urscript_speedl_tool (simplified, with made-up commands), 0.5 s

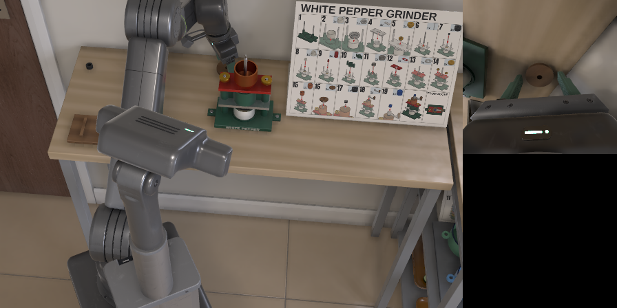R -2 1347 1303, 16 98 7, -42 0 91, 73. Base. Camera 1372, 1 80 59, 100 -1 0

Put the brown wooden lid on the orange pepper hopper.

speedl(in_tool([0.002, 0.001, 0.008, -0.01, -0.01, 0.00]), a=5)
rq_move(178)
set_base([0.000, 0.000, 0.000])
